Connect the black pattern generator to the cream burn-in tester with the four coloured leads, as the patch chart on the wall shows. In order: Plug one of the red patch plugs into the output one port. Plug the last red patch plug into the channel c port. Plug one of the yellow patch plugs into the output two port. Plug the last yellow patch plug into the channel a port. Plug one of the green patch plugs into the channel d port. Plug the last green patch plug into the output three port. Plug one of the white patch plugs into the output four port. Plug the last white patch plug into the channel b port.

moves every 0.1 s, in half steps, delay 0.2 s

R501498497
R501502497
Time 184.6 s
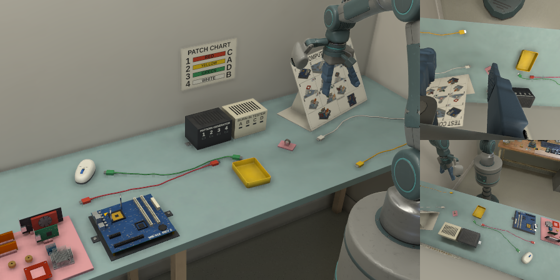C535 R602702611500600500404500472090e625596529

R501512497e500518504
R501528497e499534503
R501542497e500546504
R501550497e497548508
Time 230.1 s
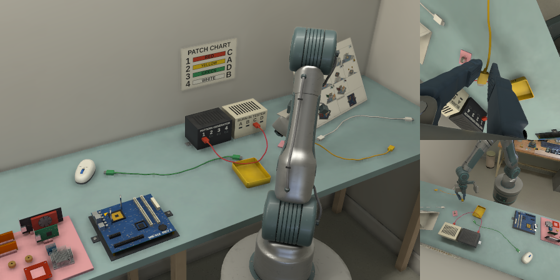C535 R579747612501598519455518412017e564628524

R370508507482530521500
R370512509480528517500
R372516515476528515500
R376522522475528513500
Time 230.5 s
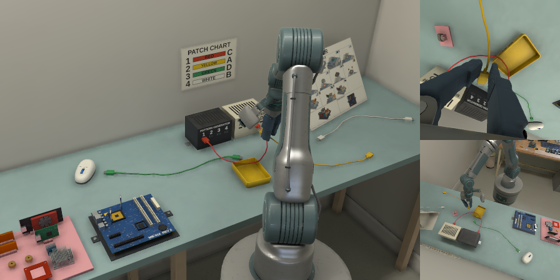C535 R550749613489599510431499428017e555631530

R383530531476526510500
R395538537480524506500
R419544540486518503500
R443548538492510502500
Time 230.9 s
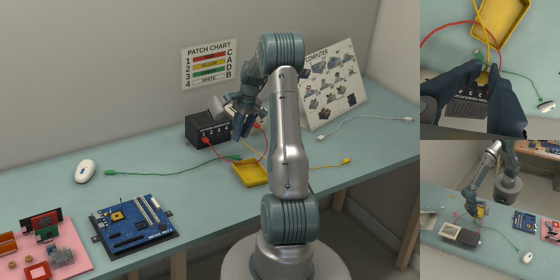C535 R525754618483598496419483444017e546641543

R466546534496504502500
R479538524
R489524517
R494514510
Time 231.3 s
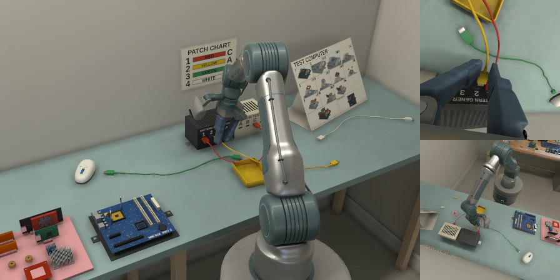C535 R514764625482598491415480451017e541651552

hold
hold
hold
hold
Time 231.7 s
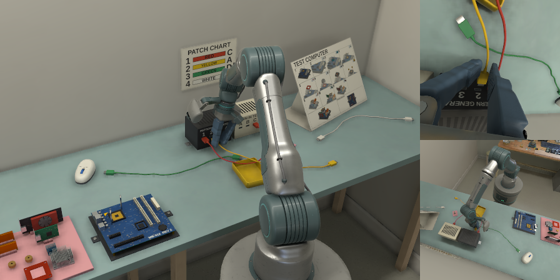C535 R513767627481598491415480451017e540653553

R501498497500502500500
R499498503
R498498510500504500500
R498498513
R497498511
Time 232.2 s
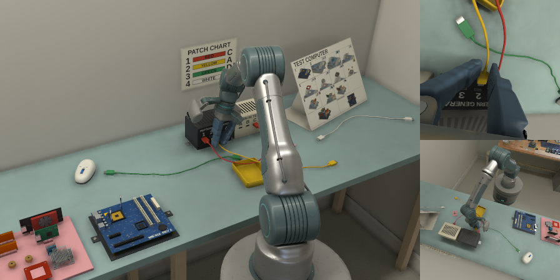C535 R513767628481598492415480452017e540654554

R495498507
R496500505
R496500505
R496500505
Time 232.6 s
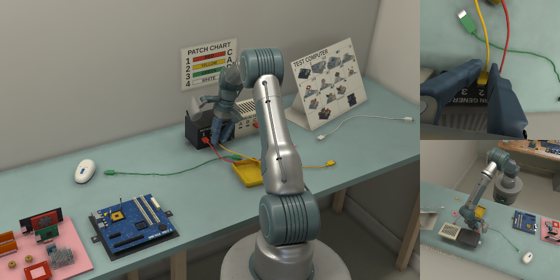C535 R512767630481598492414480453017e540656555

hold
hold
R498500501
hold
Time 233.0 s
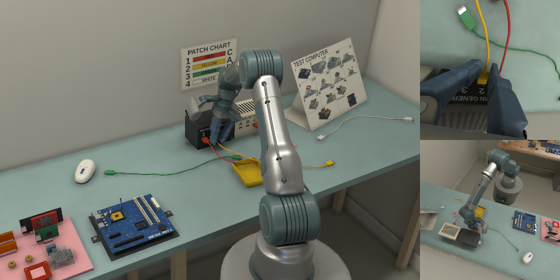C535 R511767631481598492414480453017e540656556

hold
R497498504
R497498506
R494498510
R492498511501500502500
R491498514
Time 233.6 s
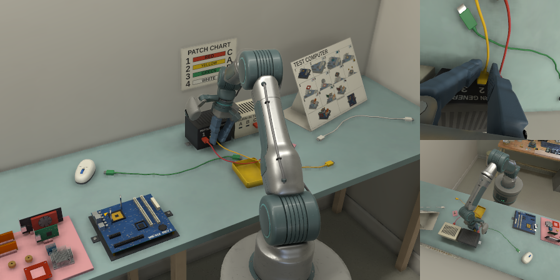C535 R511767631481598491414479453017e539657556

R492498511
R492498511
hold
hold
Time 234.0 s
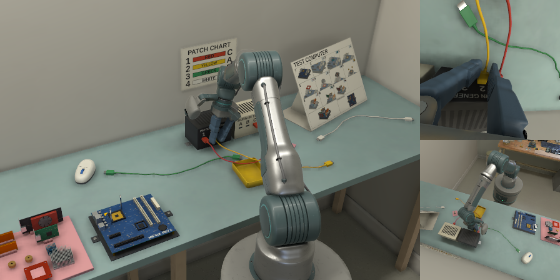C535 R511767632481598490414479453017e539658557

R496498505
R500498500
R501498497
R503498496
hold
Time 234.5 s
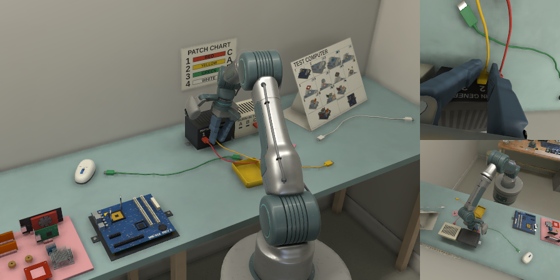C535 R511767632481598491415479452017e539658557

hold
R501498497500502500510
hold
hold
hold
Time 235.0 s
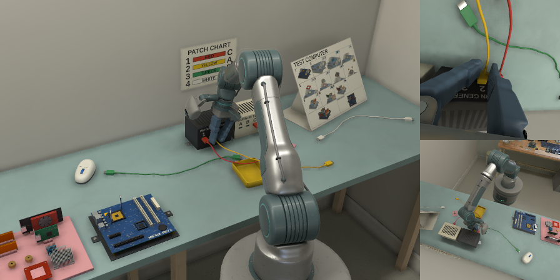C535 R511767632480598491415479453020e540657556

R503496496
R503492494
R504480491
R504464491
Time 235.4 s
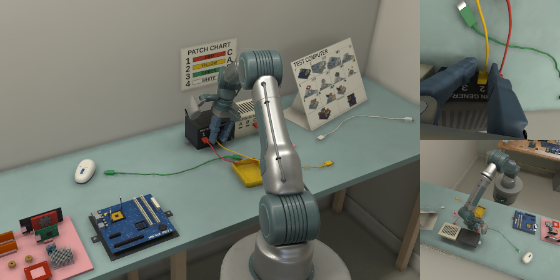C535 R511767632480598491414479453027e540656556

R513450491506506499504
R530446493515516499500
R558444490523528501509
R587444489528540501500
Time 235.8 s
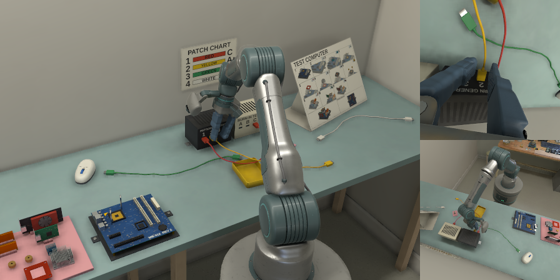C535 R513760630481598495413480455031e542649550

R607450485526548502503
R619460481523550501500
R623474481517550502500
R624484478513548502500
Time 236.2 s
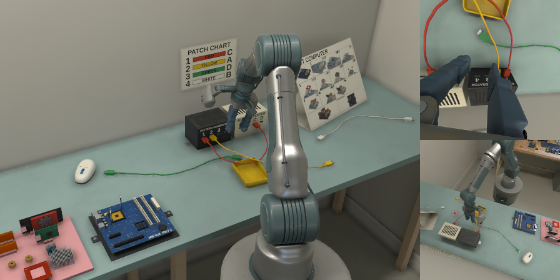C535 R531749628481596519403485479039e552635535

R626492477508546503504
R625494476504546503500
R625498476500546504500
R625502476497546506500
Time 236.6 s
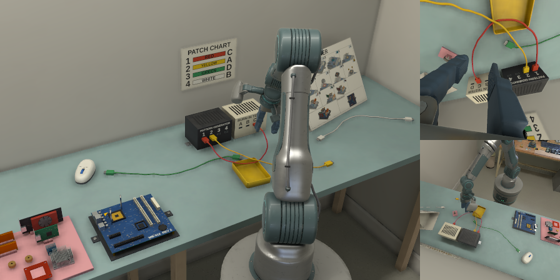C535 R557747624487594532402482511043e561630527

R625508476493546508500
R623514472489546510500
R619528472487548514500
R611546474484550517500
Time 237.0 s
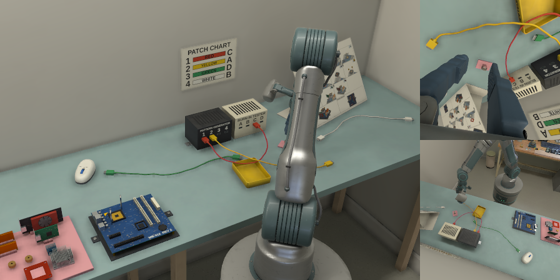C535 R580747620491594533411478539043e568629525

R594562478482548518500
R574570482483544515500
R551560485486534512500
R528542490490522507500
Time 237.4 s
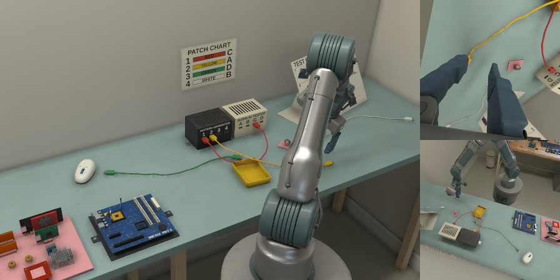C535 R603756615490596526433474569043e580635531

R514522493496512505500
hold
hold
hold
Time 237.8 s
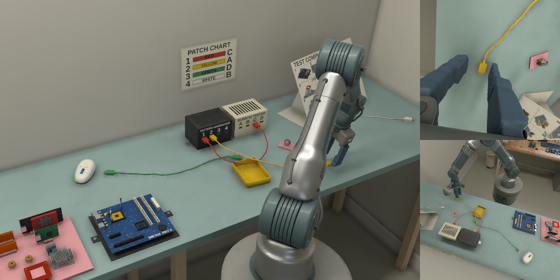C535 R611766614487597521449476582043e587642536

hold
R496508502500500500494
R496520505500498500485
R495532507
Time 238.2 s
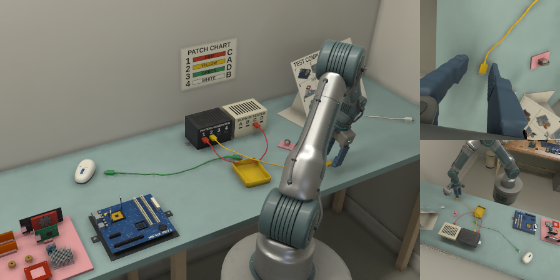C535 R611767614487597521449476582043e587642537

R495536507499500498493
R496532505
R496524500502500499500
R499514498
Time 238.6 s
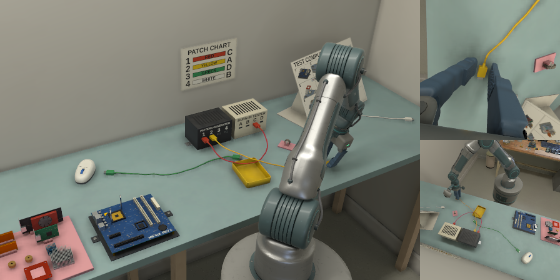C535 R611773615487597520448476582027e588646540

R498510496
R499506498
hold
R499506498500500500474
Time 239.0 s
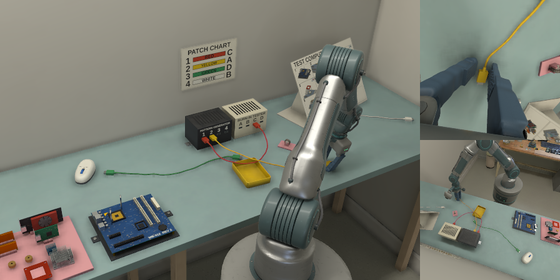C535 R610777615488597521448476582026e588647542

hold
R498504501
hold
hold
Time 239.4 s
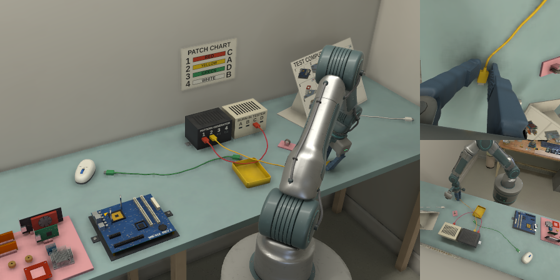C535 R611777615488597520448477582018e588648542

R497502499
R497496499
R497486499
R497472499
R498456496
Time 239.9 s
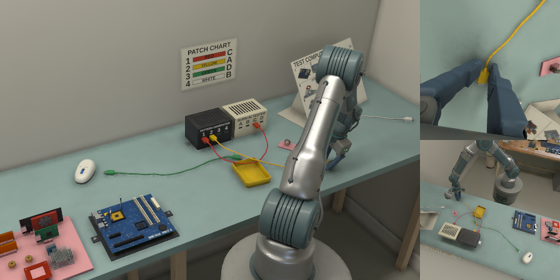C535 R610777616488597520448476582017e588647542

R498460496
hold
hold
hold
